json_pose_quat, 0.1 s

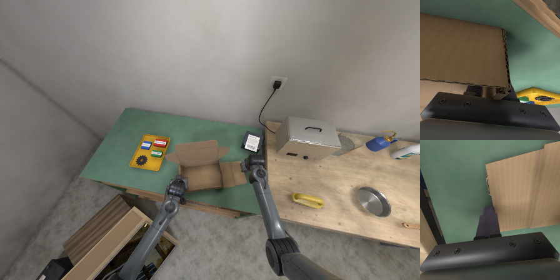R 490 -277 19, 14 0 -99, 1 100 0, 0. L 488 127 23, 49 3 -87, 2 100 4, 28. Base. Camera 228 -10 875, 51 -8 -85, -15 -99 0
{"right": {"position": [0.490, -0.277, 0.019], "rotation": [0.069, 0.006, 0.998, -0.002], "gripper": 0.000}, "left": {"position": [0.488, 0.127, 0.023], "rotation": [0.251, 0.015, 0.968, 0.019], "gripper": 0.028}, "base": [0.000, 0.000, 0.000]}

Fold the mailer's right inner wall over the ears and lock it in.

{"right": {"position": [0.489, -0.268, 0.040], "rotation": [0.069, 0.006, 0.998, 0.001]}, "left": {"position": [0.485, 0.126, 0.016], "rotation": [0.259, 0.015, 0.965, 0.022]}}
